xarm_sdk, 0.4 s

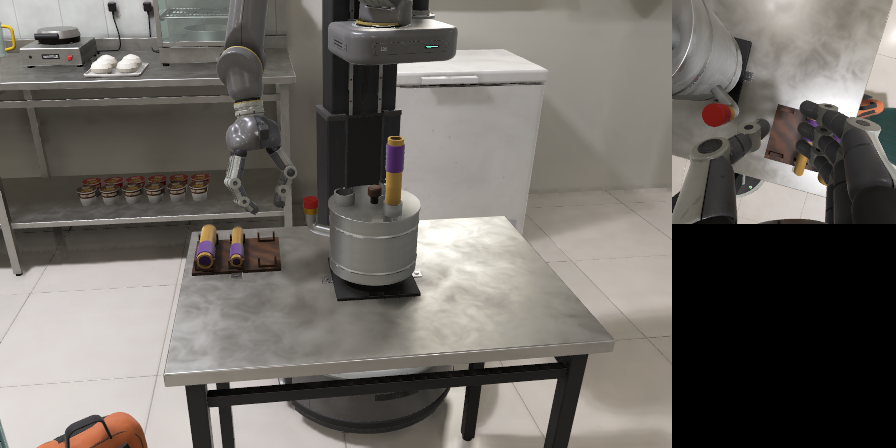R 386 -378 156, 32 6 -95, 3 -100 -5, 37, tips 0 -31 176, 30 29 179, 0 29 178, -30 29 178. Camera 1548 -587 663, -86 27 -43, 30 95 0
arm.set_servo_cartesian([386.0, -377.9, 155.7, -177.1, -18.7, 0.9])
arm.set_gripper_position(206)
arm.move_thumb(0.0, -31.3, 176.1)
arm.move_index(30.3, 28.9, 178.5)
arm.move_middle(0.0, 29.0, 177.9)
arm.move_ring(-30.3, 29.2, 178.4)

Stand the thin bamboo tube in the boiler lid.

arm.set_servo_cartesian([358.6, -408.8, 121.4, -188.5, -5.4, -7.9])
arm.set_gripper_position(208)
arm.move_thumb(0.0, -31.7, 176.1)
arm.move_index(30.3, 28.8, 178.6)
arm.move_middle(0.0, 28.4, 178.0)
arm.move_ring(-30.3, 29.2, 178.5)
